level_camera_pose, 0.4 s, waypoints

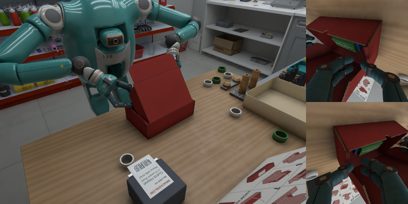R -95 433 620, 79 58 -20, 52 -45 73, 13, tips 0 -16 145, 12 15 147, -12 15 146. L 84 430 748, -3 57 -82, 84 46 29, 13, tips 0 16 145, 12 -15 146, -12 -15 147. Base. Camera 1335, -1 58 82, 100 2 0
R476608405579558480552455573013t500500500i500500500m500500500 L521608437497557418584546529013t500500500i500500500m500500500 B500500500

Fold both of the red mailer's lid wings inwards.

R467604403581558493540455580024t500495500i500505500m500505500 L523605444490558419586546522020t500504500i500497500m500497500
